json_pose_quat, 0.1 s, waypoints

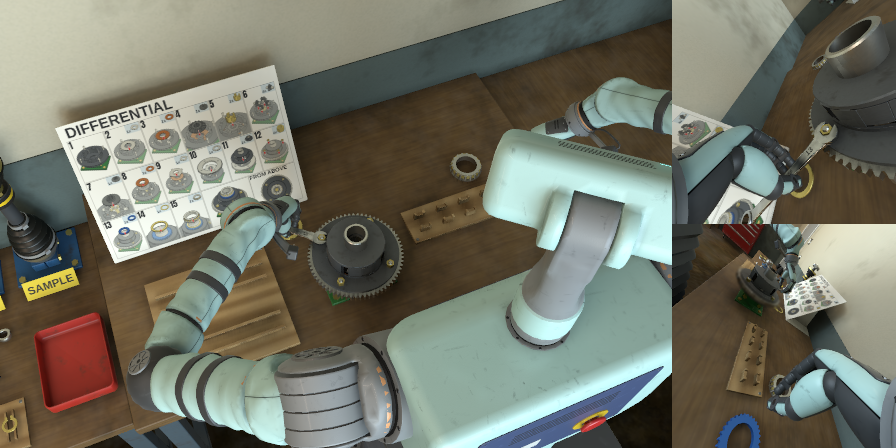R 418 -348 133, 1 2 -100, 50 86 2, 0, tips 13 30 105, 14 48 105, 5 37 63. L 480 152 89, 5 -5 -100, -72 69 -7, 10, tips 13 -27 105, 18 -50 105, 3 -50 105. Base. Camera -173 298 1180, 49 -18 -85, -37 -93 -1
{"right": {"position": [0.418, -0.348, 0.133], "rotation": [0.003, 0.260, 0.965, 0.011], "gripper": 0.000, "thumb": [0.013, 0.030, 0.105], "index": [0.014, 0.048, 0.105], "middle": [0.005, 0.037, 0.063]}, "left": {"position": [0.480, 0.152, 0.089], "rotation": [0.016, -0.390, 0.920, -0.032], "gripper": 0.010, "thumb": [0.013, -0.027, 0.105], "index": [0.018, -0.050, 0.105], "middle": [0.003, -0.050, 0.105]}, "base": [0.000, 0.000, 0.000]}

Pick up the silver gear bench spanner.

{"right": {"index": [0.013, 0.047, 0.106], "middle": [0.005, 0.037, 0.062]}, "left": {"position": [0.487, 0.145, 0.090], "rotation": [0.013, -0.330, 0.943, -0.036], "gripper": 0.000, "thumb": [0.015, -0.036, 0.102], "index": [0.017, -0.046, 0.104], "middle": [0.004, -0.050, 0.104]}}
